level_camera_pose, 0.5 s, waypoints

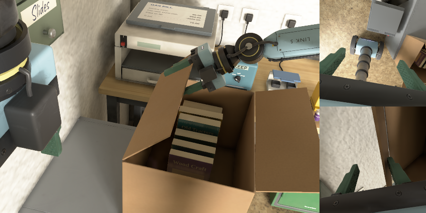R 73 459 690, -83 56 4, 55 83 -13, 60. L -109 239 171, 0 100 0, 20 0 98, 110. Camera 860, 4 62 78, 100 -7 0
R518615423417556504555583487060 L473560293500600500520500598110

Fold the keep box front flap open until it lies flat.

R496607428419559501558580486060
